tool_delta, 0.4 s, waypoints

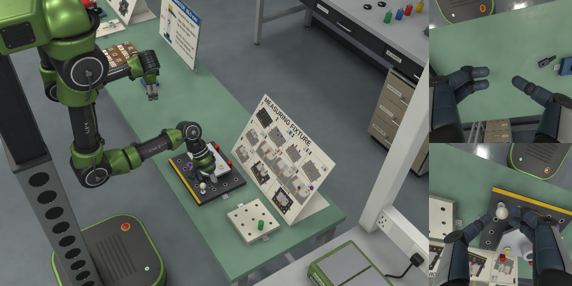R -39 1267 1012, -4 100 2, -80 -4 60, 29, tips 0 -23 145, 12 23 147, -12 23 147. L -270 1217 1455, 0 100 1, -26 -1 97, 34, tips 0 26 129, 12 -25 131, -12 -25 130. Base. Camera 1367, 0 72 69, 100 0 0

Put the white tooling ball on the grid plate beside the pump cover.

R548448439504500500499t500500500i500500500m500499500 L500500500500500500501t500500500i500500500m500501500 B500500500
